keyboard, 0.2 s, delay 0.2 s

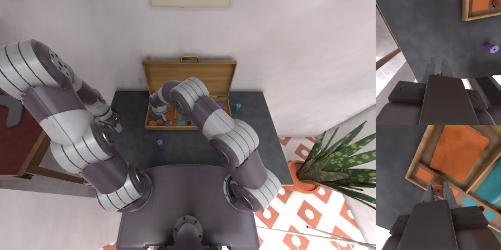R -162 702 448, -15 97 17, 74 0 67, 27. L -353 625 342, 0 100 -1, 94 0 -35, 19. Base. Head 0 60. Camera 1577, 0 87 50, 100 0 0

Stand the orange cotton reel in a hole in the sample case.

R> f5 s1 x27
